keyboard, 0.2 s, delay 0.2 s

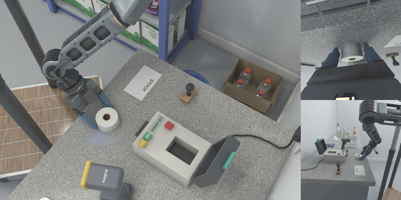R -171 924 461, 47 82 -31, 55 0 83, 75. Camera 948, -1 87 49, 100 1 0

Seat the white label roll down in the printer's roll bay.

> x13
